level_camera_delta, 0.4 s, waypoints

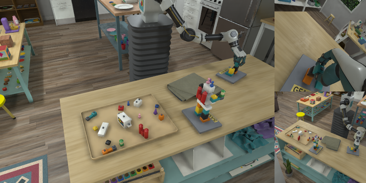R 755 730 1266, 2 100 0, 57 -1 -82, 19, tips 15 28 124, 25 61 125, 7 63 124, -10 43 56, -22 42 51. Base. Camera 833, 0 62 79, 100 1 0

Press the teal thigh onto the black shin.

R499503500501500502485t502526491i496486495m499489496r500500500l501500500 B500500500
